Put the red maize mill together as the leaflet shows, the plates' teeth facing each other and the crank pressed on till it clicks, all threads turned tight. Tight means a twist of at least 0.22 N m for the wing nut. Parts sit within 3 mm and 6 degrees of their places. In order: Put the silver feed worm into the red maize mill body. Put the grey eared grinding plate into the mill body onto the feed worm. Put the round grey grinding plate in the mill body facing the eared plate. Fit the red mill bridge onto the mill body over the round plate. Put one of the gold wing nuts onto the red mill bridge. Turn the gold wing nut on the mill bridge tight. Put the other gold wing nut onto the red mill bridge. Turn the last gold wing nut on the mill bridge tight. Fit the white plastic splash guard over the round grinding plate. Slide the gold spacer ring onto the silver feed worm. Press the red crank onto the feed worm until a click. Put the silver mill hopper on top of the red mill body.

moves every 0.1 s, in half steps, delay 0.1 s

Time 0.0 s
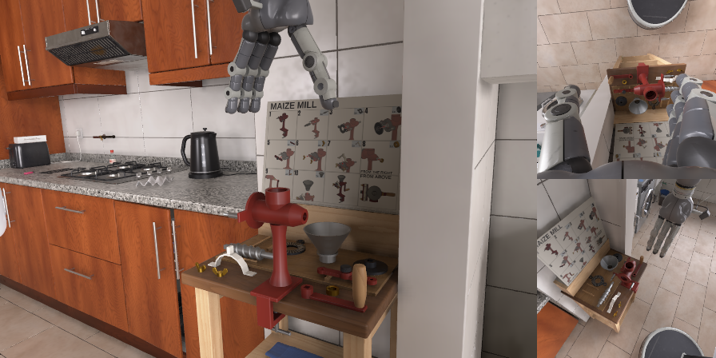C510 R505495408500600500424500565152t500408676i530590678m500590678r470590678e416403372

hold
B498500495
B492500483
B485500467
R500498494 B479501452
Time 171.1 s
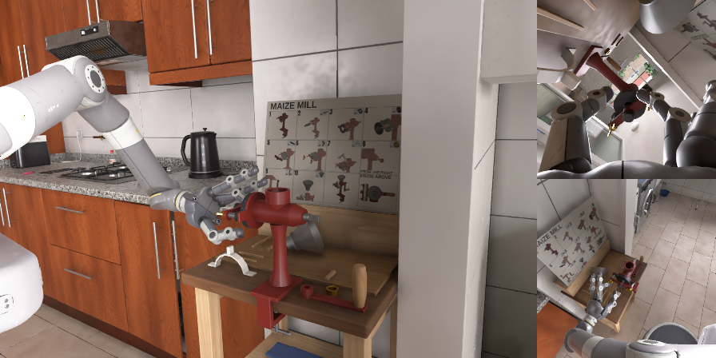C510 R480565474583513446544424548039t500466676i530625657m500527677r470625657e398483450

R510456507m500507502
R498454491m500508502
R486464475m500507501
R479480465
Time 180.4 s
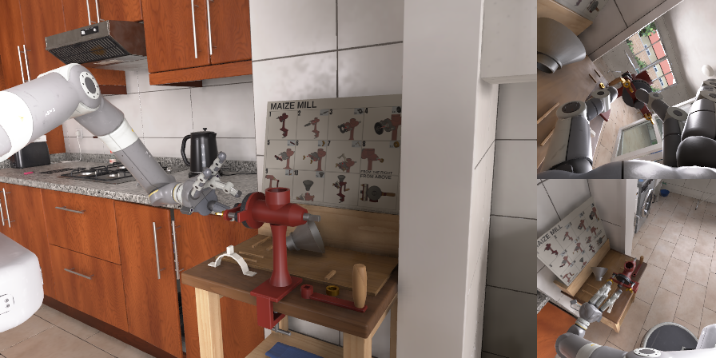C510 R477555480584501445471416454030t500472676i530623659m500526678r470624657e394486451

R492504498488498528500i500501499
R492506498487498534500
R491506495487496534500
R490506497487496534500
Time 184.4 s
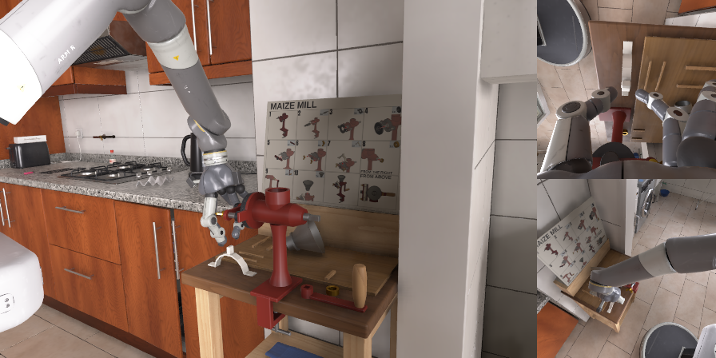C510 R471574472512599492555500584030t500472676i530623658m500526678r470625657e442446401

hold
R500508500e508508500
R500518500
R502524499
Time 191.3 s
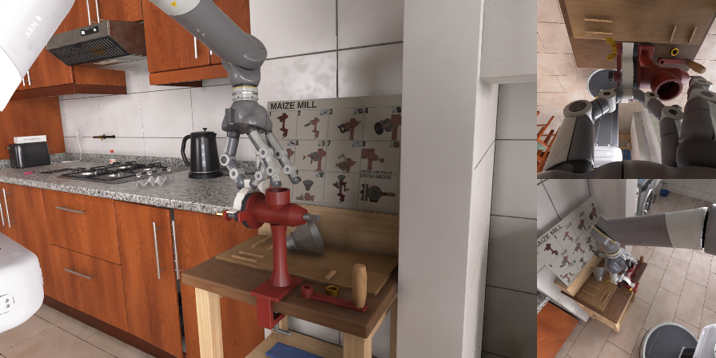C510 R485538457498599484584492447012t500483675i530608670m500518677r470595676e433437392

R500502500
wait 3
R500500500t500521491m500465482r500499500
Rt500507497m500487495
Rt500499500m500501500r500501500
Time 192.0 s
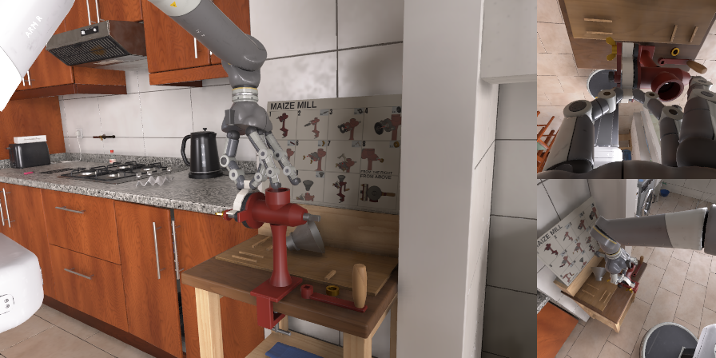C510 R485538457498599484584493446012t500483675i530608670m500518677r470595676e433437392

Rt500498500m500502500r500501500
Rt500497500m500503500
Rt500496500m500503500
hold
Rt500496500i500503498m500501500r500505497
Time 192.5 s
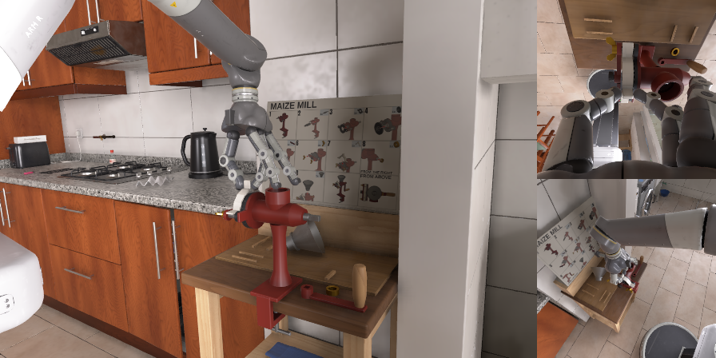C510 R485538457498599484584493446020t500479675i530608670m500523678r470596676e433437392

R500498500t500495500i500509493m500502500r500516491
R500492500t500495500i500512490m500502500r500517490
R500482500r500516490
R500474500i500507494r500513490
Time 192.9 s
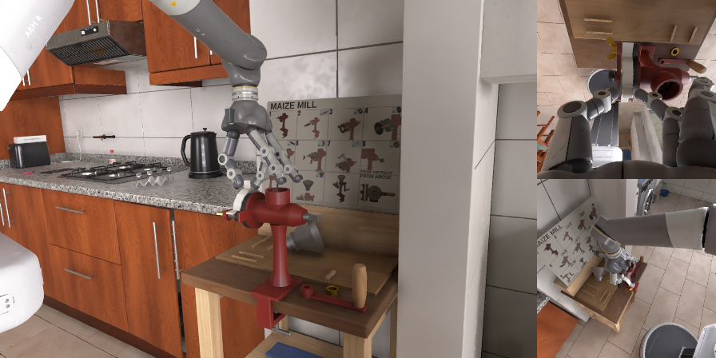C510 R485537457498599484584493446027t500474675i530613667m500525678r470610668e433436392

R500468500r500511492
R500464500r500508494
R500462500r500505496
R498476499r500502498
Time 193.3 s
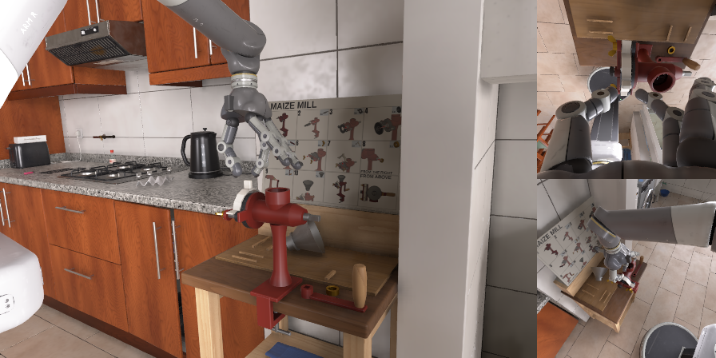C510 R485530457499599484584492447029t500473675i530614666m500525678r470623658e431435391

hold
Rr500501499
hold
Rt500499500i500507494m500501500
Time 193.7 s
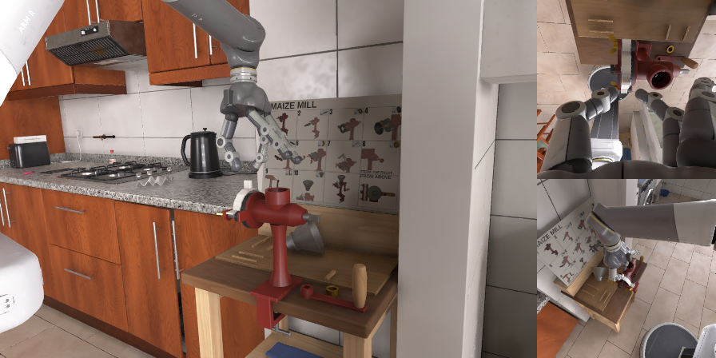C510 R485528457498599484584492446029t500473675i530614666m500525678r470624657e430434391

Rt500490504m500510503
Rt500469507m500530506
Rt500448504i500506495m500546503
Rt500444497m500554497
Rt500459494m500540494
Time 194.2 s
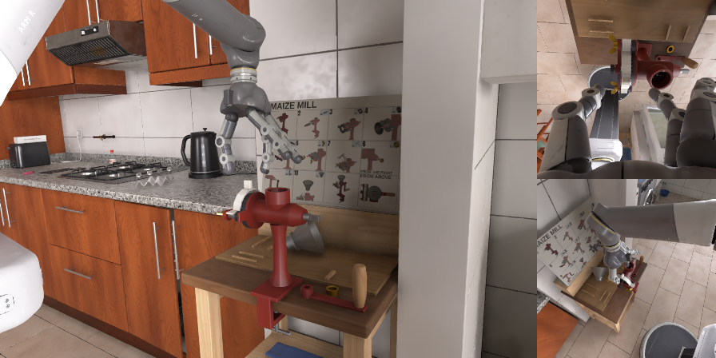C510 R485528457498599484584493446096t500440683i530616664m500559684r470624657e430435391

Ri500505496
Rt500489497i500505496
Rt500495498i500505496
R502500501t500502499i500505495m500496500
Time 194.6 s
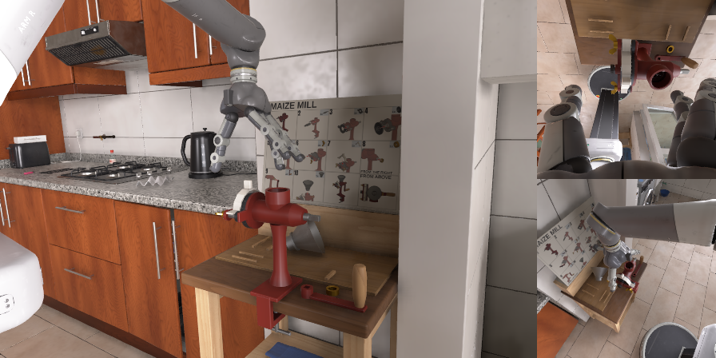C510 R485528457498599484584493446152t500408677i530621661m500590678r470624657e430435391

R512500501499500502500t500512499m500488500
R524498504m500488500
R533498507497500503500t500510499m500489499
R535500508t500508500m500489500
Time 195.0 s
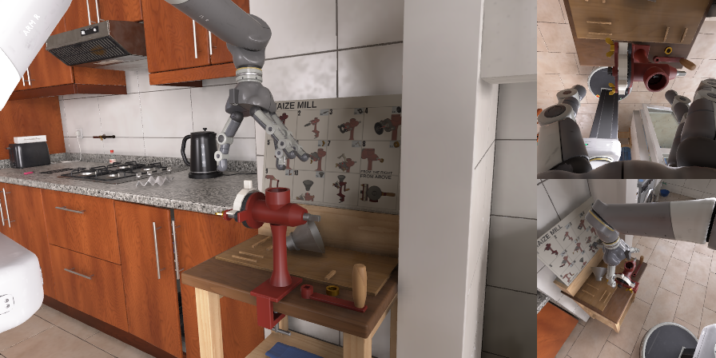C510 R489527458497599483584493446136t500419676i530620661m500578678r470624657e432436392

R537500508497500503500t500508500m500488500
R538498506495502503500t500507500m500488500
R537498508497502503500t500507500m500488500
R537500508497500503500t500507500m500488500
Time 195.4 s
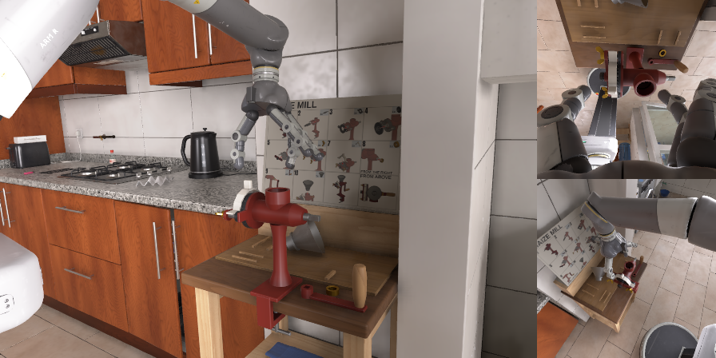C510 R496527459495598481584494446117t500426676i530620661m500566678r470624657e439442397

R536502506497500503500t500507500m500488500
R536504504497500503500t500508500m500488500
R534508499497500503500t500509500m500488496
R532514496495500503500t500510500m500488491
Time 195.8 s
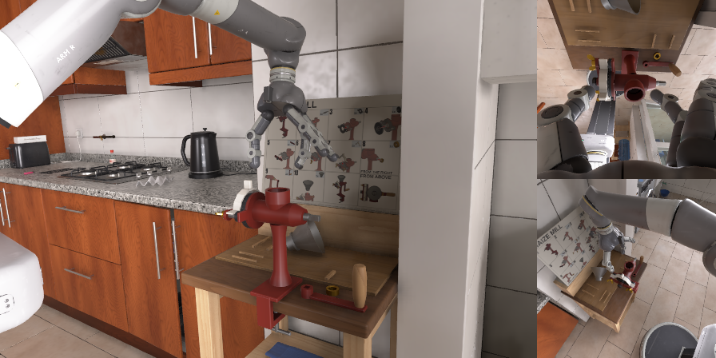C510 R505528461491597478584495446093t500434676i530620661m500551678r470624657e445449402

R531518494495500503500t500510500m500487485
R531520492497500503500t500510500m500488486
R532520490496500505500t500509499m500490490
R532518490496500505500t500509498m500497496
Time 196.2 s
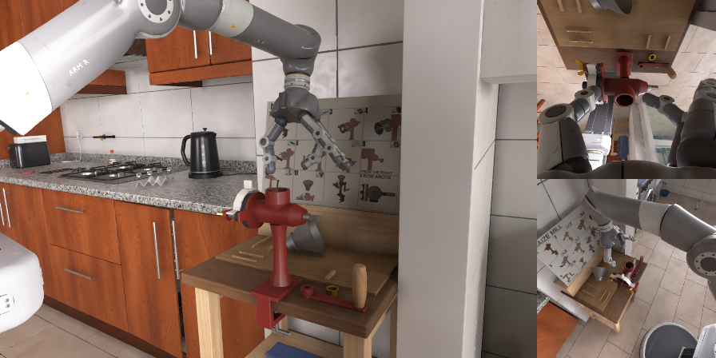C510 R512531459488596475584496446066t500445676i530620661m500534663r470624657e450456406

R531520492495500503500t500511491m500497499
R530522490495500503500t500512487
R524524490497500503500t500512484
R522528489497502503500t500511489
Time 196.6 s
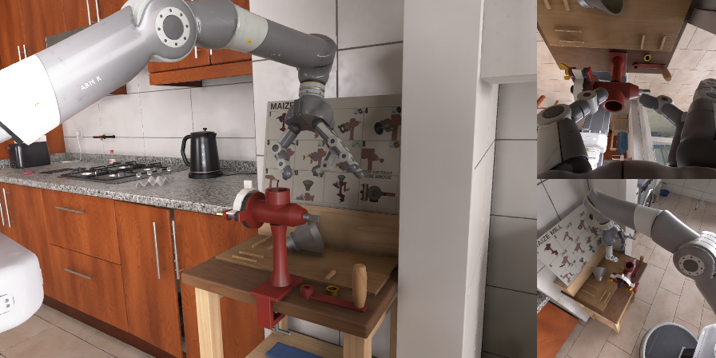C510 R518536457485595472584497446048t500459667i530620661m500530660r470624657e455465409

R517530490t500506499i500504497m500492497r500498502
R513534491498500501500t500495504i500505495m500499500r500501500
R511534489497500503500t500499499m500501500
R511532491t500500496i500503497
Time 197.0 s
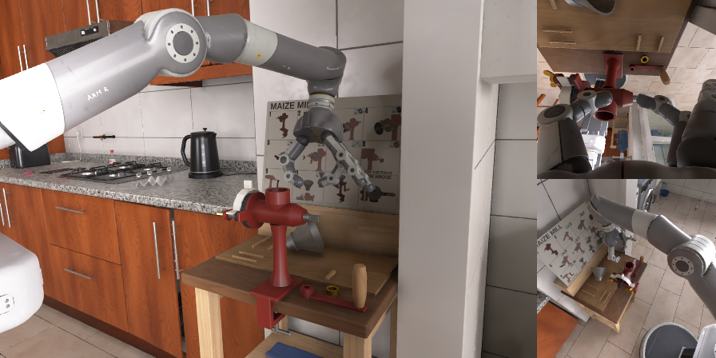C510 R522543455483594470584498446039t500464662i530622659m500526659r470624657e459471410

R508520494t500504496
hold
Rt500503500
hold
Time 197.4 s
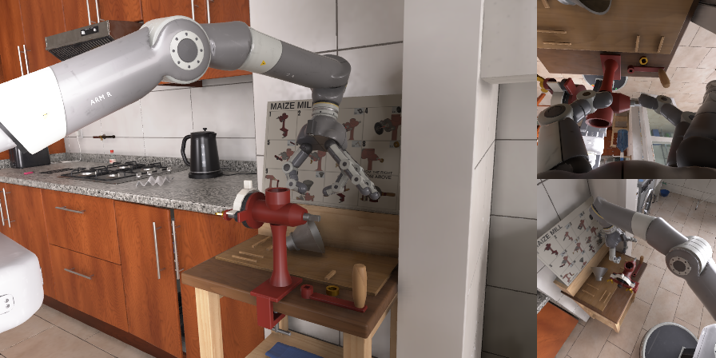C510 R523546454482594470584499446040t500466658i530625656m500529660r470625657e460474410

R502502499
R505514495498500501500
R508528492
R511536491497500503500
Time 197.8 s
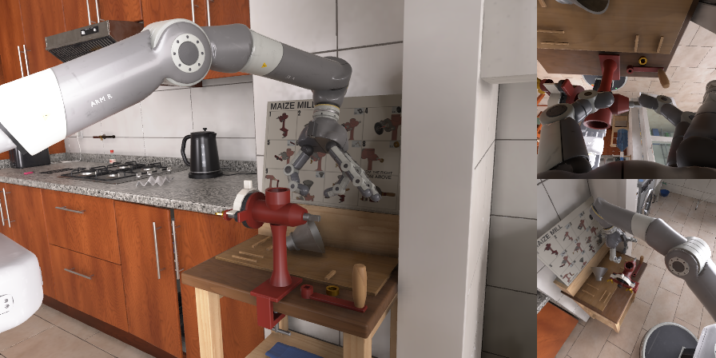C510 R524548453482593469584498446038t500468658i530625656m500529660r470625657e461475411

R512534487
R511534489498500501500
R510534488498500501500e514520494
R505534489499500502500
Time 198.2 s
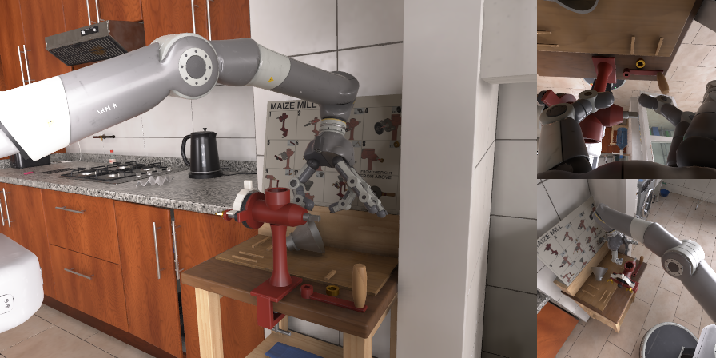C510 R526556450480592467584499445038t500468658i530625657m500529660r470625657e463480411

R504534487499500502500
R504534487
R502536486
R502534486
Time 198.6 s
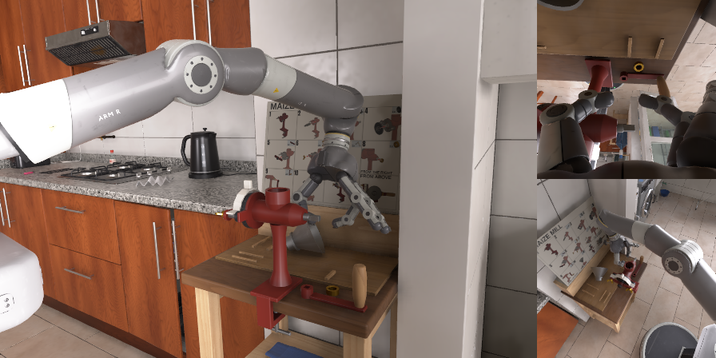C510 R527564447479592467584499445038t500468658i530625657m500529660r470625657e466483410

R504532487499500502500
R504534487
R504536485
R502532484
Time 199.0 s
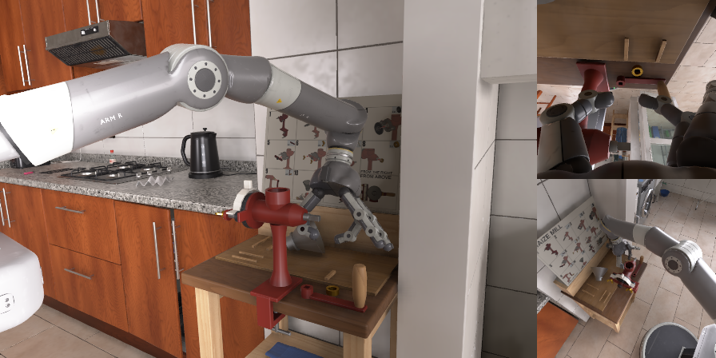C510 R528571445478591466584500446038t500468658i530625657m500529660r470625657e468485408

R502532486500500500500
R504530487
R504530485
R505528483
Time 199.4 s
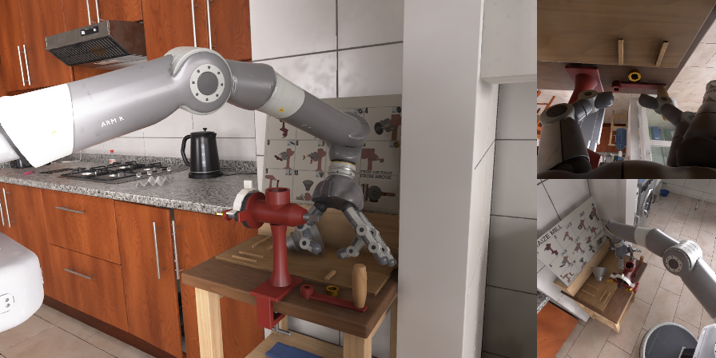C510 R528579441478591466584500445038t500468658i530625657m500529660r470625657e469486407

R504528485
R504528485
R504528485
R504526487
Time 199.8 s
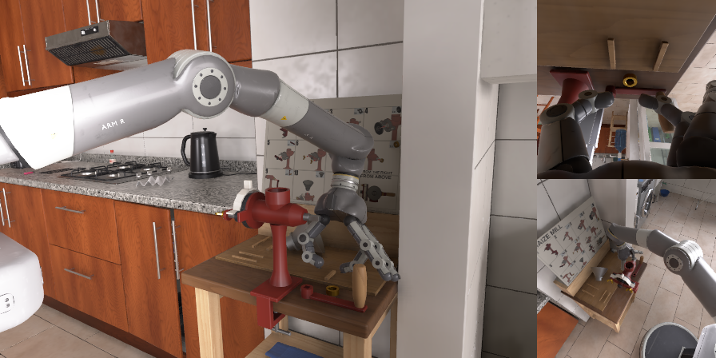C510 R529585437478591466584500445038t500468658i530625657m500529660r470625657e471488405

R503526488
R500520492
R499512496
hold
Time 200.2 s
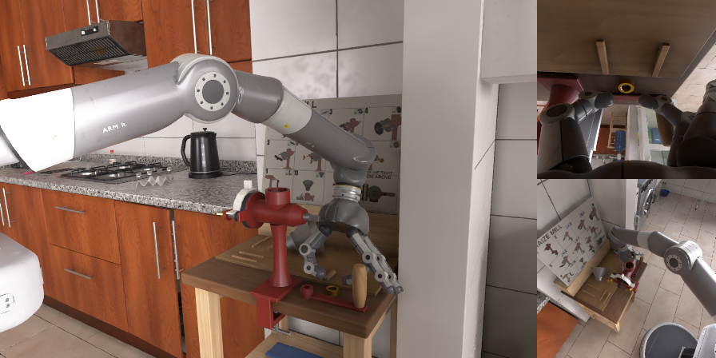C510 R530590435478591466584500445038t500468658i530625657m500529660r470625657e472490404

R500502500
hold
hold
R500506500
R498514499498500499500
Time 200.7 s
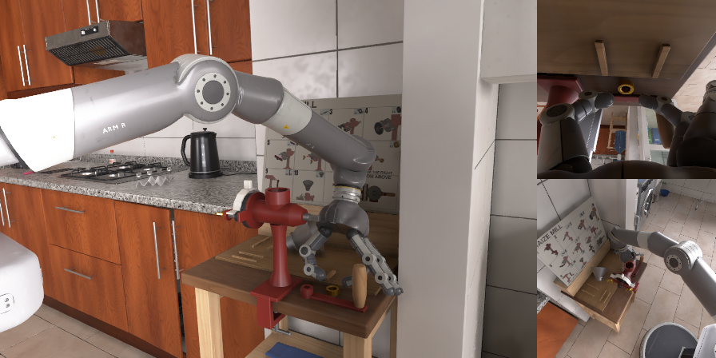C510 R530591435478591466584500445038t500468658i530625657m500529660r470625657e472490404

R498518499
R500518500e505512495
R498514499
R499512498
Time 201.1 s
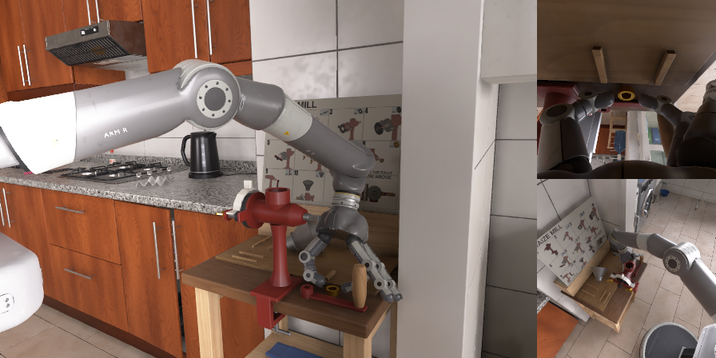C510 R530595435478591465584500445038t500468658i530625657m500529660r470625657e472492404

R500508500
R500504500
hold
Rt500503500m500496500
Rt500504500m500495500
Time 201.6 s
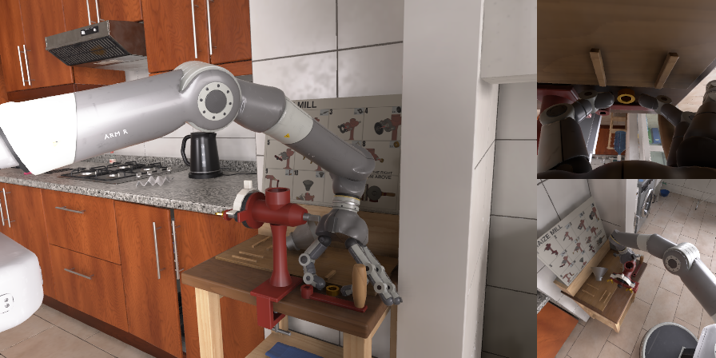C510 R529596435478591466584500445038t500468658i530625657m500529660r470625657e473493404

hold
Rt500504500m500495500
Rm500496500
Rt500503500m500496500
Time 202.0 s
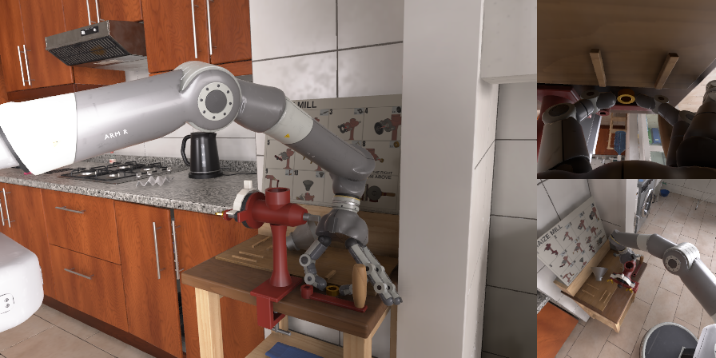C510 R529596435478591466584500445029t500472658i530625657m500524660r470625657e473493404

Rt500503500m500496500
Rt500503500m500500501
Rt500500499i500499501m500498499r500499501
Rt500503498i500494505m500493496r500495504
Rt500506497i500493506m500487494r500493506
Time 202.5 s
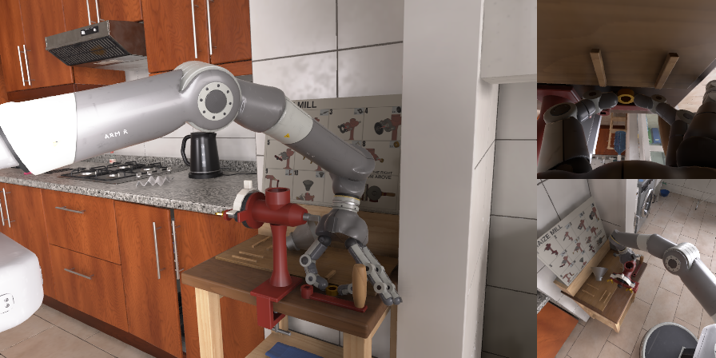C510 R529596435478591466584500445024t500474657i530625657m500521660r470625657e473493404

Ri500493506r500493506
Ri500492506m500492497r500492506
Rt500503499i500492506m500496499r500492506
Rt500504499i500492506m500495499r500492506
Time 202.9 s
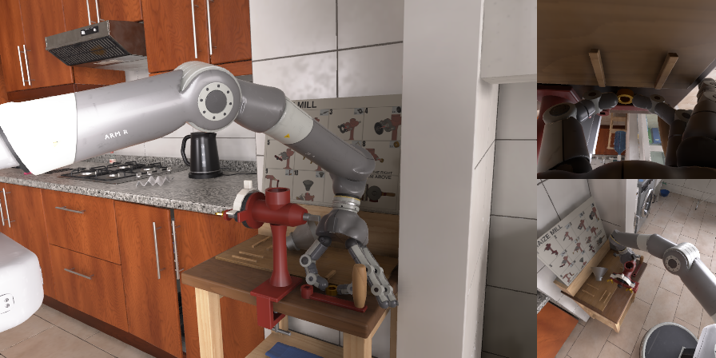C510 R529596435478591466584500445021t500474657i530618663m500519659r470617663e473493404

Ri500492505m500493498r500492505
Rt500505498i500492505m500492496r500492505
Rt500507497i500492505m500490495r500493505
R498496501i500492505m500488494r500492504
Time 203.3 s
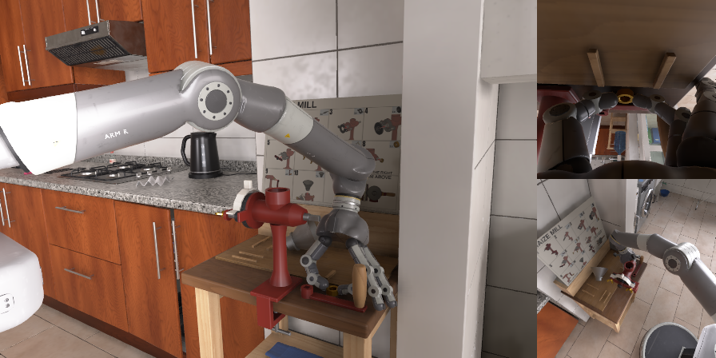C510 R530596435478591465584499445022t500475657i530614665m500519660r470606671e473493404

R497488503t500508497r500495503
R498478506t500509497i500492505m500487494r500500499
R500470506i500492505r500498501
R506458510i500492505
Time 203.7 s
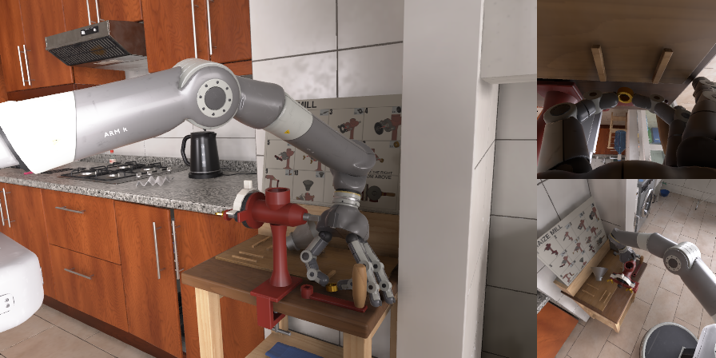C510 R530594435478591465584499445020t500475657i530611667m500519659r470601674e472492404

R507448510t500507496i500492505m500489495r500495502
R509436513t500505498i500492504m500493498
R506426516501498502500t500504498i500491504m500495498r500497501
R498416522503496503500i500493503m500494498r500497501
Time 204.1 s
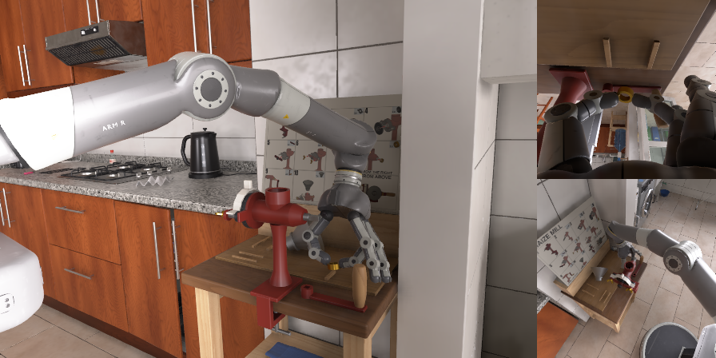C510 R531580438478591466584500446020t500476658i530600674m500518660r470597675e471489405

R488410528503496505500t500505498m500493497
R482404528504494507500t500504498m500494498
R479404523507490510500t500505497m500493497
R477410514513484512500t500506497m500491496
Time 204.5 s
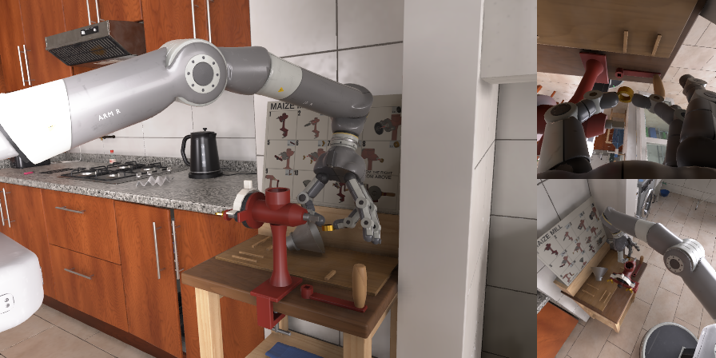C510 R529563443476592468586504449020t500475658i530595676m500518660r470595676e467483407

R478420504517480515500t500507496m500490495
R479434494520478518500t500508496m500489495e500466469
R480448488522478519500t500509496m500488494
R483462481522476519500
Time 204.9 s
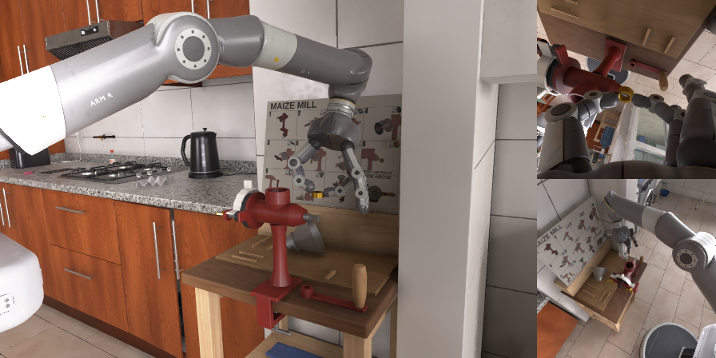C510 R524543445470593477592521466020t500476658i530594676m500518660r470595676e465474403

R483472479522476517500t500510495m500486493
R486480477525476515500m500486494
R489486474525476515500
R489490474525478515500
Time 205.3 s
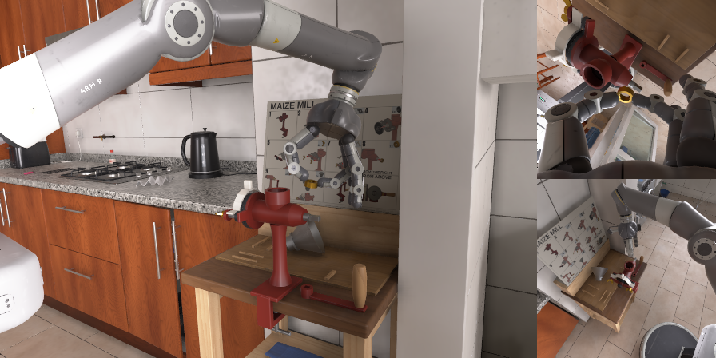C510 R520537440463592488593536489019t500476658i530594676m500518660r470595676e465466394

R490494476525478513500
R492498475526476511500
R493500473528478510500
R495502474528478510500
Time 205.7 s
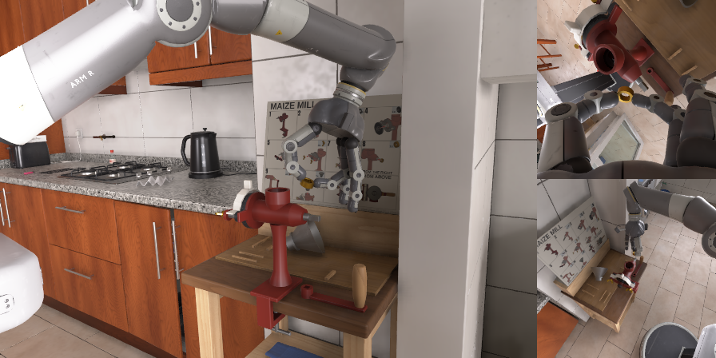C510 R518537435455589498588544514019t500476658i530594676m500518660r470595676e466462385

R494502476525480507500
R495504486515488504500
hold
R500500500t500509496m500488494
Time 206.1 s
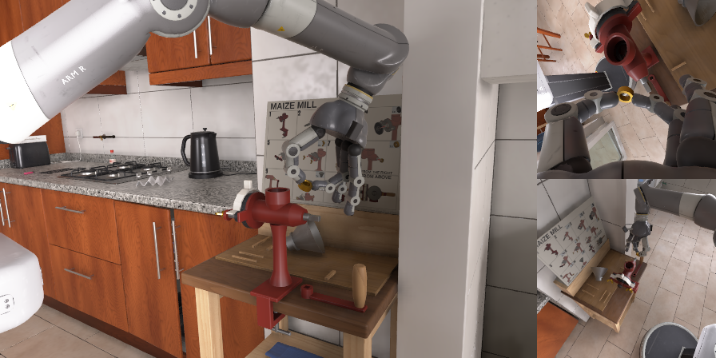C510 R517537431451587507584545531019t500476658i530594676m500518660r470595676e467461377

Rt500506497m500492496
R501500498502498501500t500505497m500494497
R499504489513490504500
R497508481523482506500
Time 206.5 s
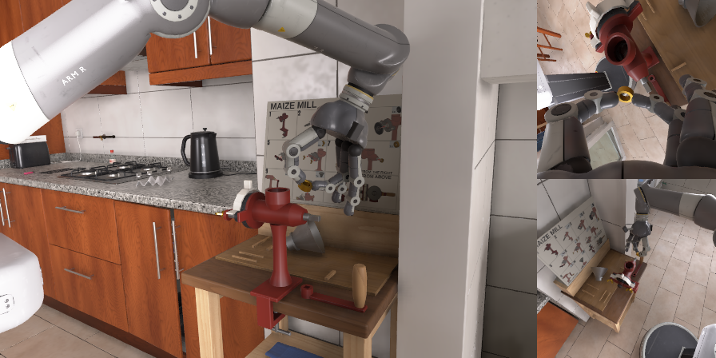C510 R517537431451587507583544534019t500476658i530594676m500518660r470595676e467461376

R499510475529480506500m500493497
R498510477530480504500t500506497m500491496
R498512479530480504500t500507496m500490495
R500512479532480503500t500508496m500489495e515514454
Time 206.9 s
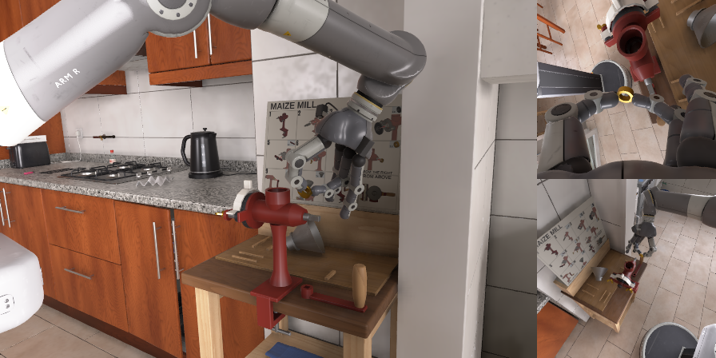C510 R516539426445582518574538555019t500476658i530594676m500519660r470595676e469462368

R501514482532480503500t500509495m500487494e515520454
R503514482531482500500t500510495m500486493
R504516485531482500500
R506516487533482501500
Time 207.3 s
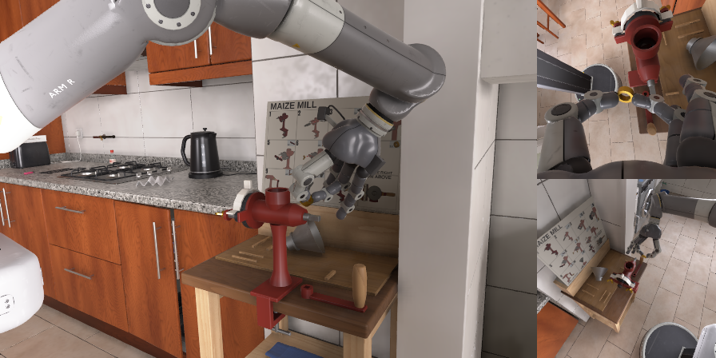C510 R517542422441576528564522573019t500476658i530594676m500519660r470595676e472465359

R507518490534484499500
R507518490534484497500
R508516494532484496500
R511516497532484496500
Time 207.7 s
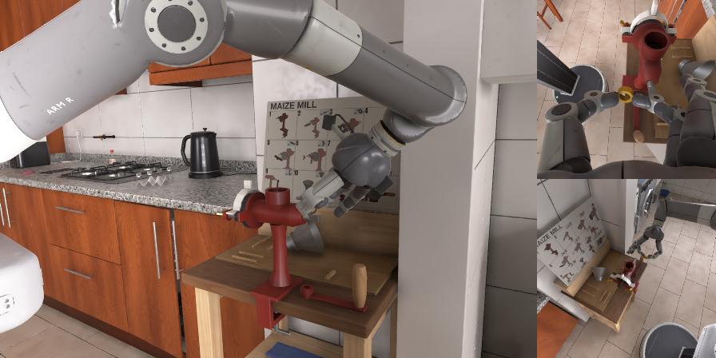C510 R518546420438568539553500585019t500476658i530594676m500519660r470595676e475472352

R512518501534486497500
R513518504535486495500
R515516506533488493500
R518516511533488493500
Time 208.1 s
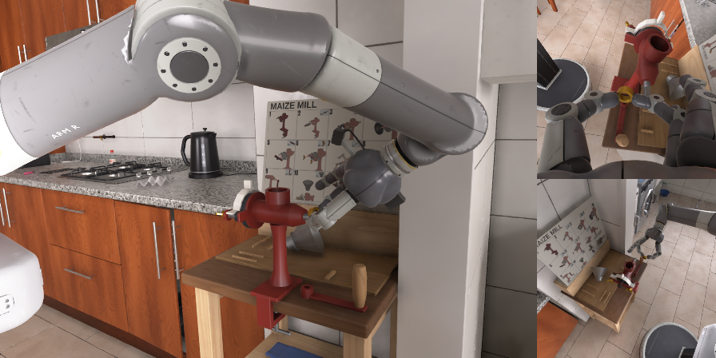C510 R521549421435560547544479587019t500476658i530594676m500519660r470595676e479481347

R520516516535488493500
R523516523535490493500
R522514527534492491500
R519512528532492490500
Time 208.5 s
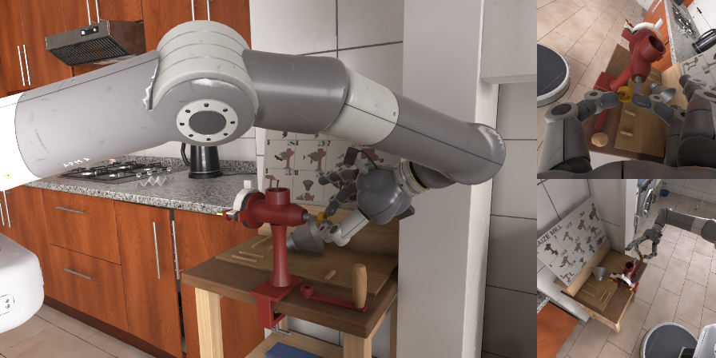C510 R525553424434550556534454582019t500476658i530594676m500519660r470594676e483493347

R513508527522494494500
R504506524516498496500
R495502517t500509495m500488494
R494500507502500499500t500508496m500489495
